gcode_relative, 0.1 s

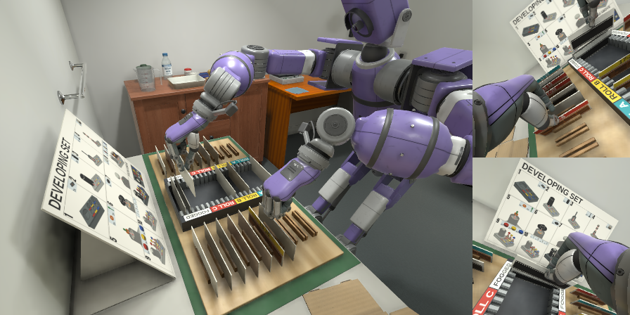R 708 -2 994, 9 8 -99, 99 -12 8, 0, tips 15 40 124, 17 52 126, 7 44 63, -10 43 56. L 560 208 950, 1 0 -100, -100 0 -1, 2, tips 15 -34 125, 16 -59 125, 6 -43 74, -10 -40 66. Base. Camera 824 536 1348, -38 -76 -52, -90 44 0

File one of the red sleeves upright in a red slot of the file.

T1 G91 G1 X0.1 Y0.2 Z-2.4
T2 G91 G1 X0.0 Y0.0 Z-0.5 A0.0 B0.0 C0.0 S2.4
